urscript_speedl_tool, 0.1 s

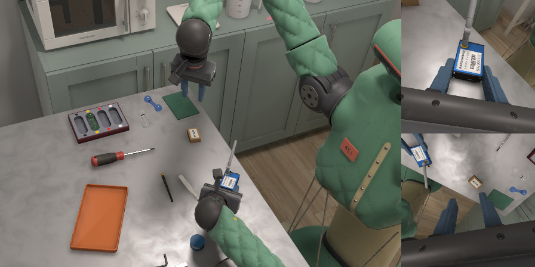R 32 896 1042, 4 99 12, -94 0 33, 36. L 146 1146 919, 27 49 83, 95 1 -32, 45. Camera 1164, 4 71 70, 100 -6 0

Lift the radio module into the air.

speedl(in_tool([0.044, -0.037, -0.002, 0.00, 0.00, 0.00]), a=5) # right
rq_move(171) # right
speedl(in_tool([0.028, 0.002, -0.021, 0.00, 0.00, 0.00]), a=5) # left
rq_move(174) # left
